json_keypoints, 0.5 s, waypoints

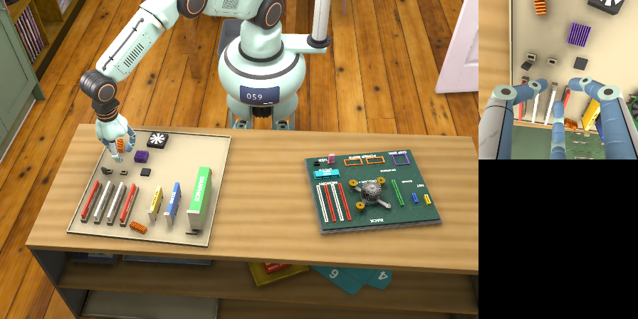R 506 -399 121, 0 1 -100, 34 94 1, 35, tips 0 -26 147, 23 12 147, -22 13 146. Base. Camera 1474 85 1176, -67 -9 -74, -8 100 -4
{"arm": {"points": [505.2, -400.1, 241.5, 496.0, -425.3, 121.2, 515.1, -373.2, 121.7], "thumb": [0.0, -25.8, 146.8], "index": [22.8, 12.5, 146.8], "middle": [-22.0, 12.9, 146.3]}, "base": [0.0, 0.0, 0.000]}

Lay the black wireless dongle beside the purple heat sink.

{"arm": {"points": [504.6, -475.8, 200.9, 495.6, -501.0, 80.7, 514.2, -448.8, 81.1], "index": [22.7, 12.5, 146.8], "middle": [-22.1, 12.9, 146.2]}, "base": [-0.3, 0.0, 0.000]}
